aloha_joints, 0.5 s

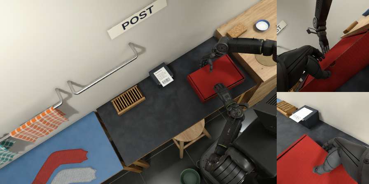R joints 45 46 -64 76 86 -52 28, 523 -206 84, -40 51 -76, 90 8 -42, 63, tips 13 2 104, 18 77 106, 3 78 105, -10 78 102, -23 77 91. L joints 5 1 -72 89 -67 -51 79, 372 -165 82, 58 -22 -78, -73 28 -62, 42, tips 13 -12 104, 18 -67 105, 3 -67 105, -10 -68 102, -23 -69 92. Torso joints 821. Base. Camera 138 340 1502, 38 -10 -92, -67 -72 -19
[0.092, 0.024, -1.250, 1.548, -1.164, -0.899, 1.384, 0.52, 0.013, -0.012, 0.104, 0.018, -0.067, 0.105, 0.003, -0.067, 0.105, -0.010, -0.068, 0.102, -0.023, -0.069, 0.092, 0.786, 0.806, -1.123, 1.326, 1.501, -0.903, 0.491, 0.79, 0.013, 0.002, 0.104, 0.018, 0.077, 0.106, 0.003, 0.078, 0.105, -0.010, 0.078, 0.102, -0.023, 0.077, 0.091, 0.821, 0.000, 0.000, 0.000]

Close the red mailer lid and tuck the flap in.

[0.091, 0.024, -1.251, 1.548, -1.164, -0.899, 1.384, 0.52, 0.012, -0.012, 0.104, 0.018, -0.067, 0.105, 0.003, -0.066, 0.105, -0.010, -0.067, 0.102, -0.023, -0.070, 0.092, 0.769, 0.828, -1.127, 1.373, 1.486, -0.892, 0.520, 0.77, 0.013, 0.001, 0.104, 0.018, 0.075, 0.105, 0.003, 0.078, 0.105, -0.010, 0.077, 0.102, -0.023, 0.077, 0.091, 0.821, 0.000, 0.000, 0.000]
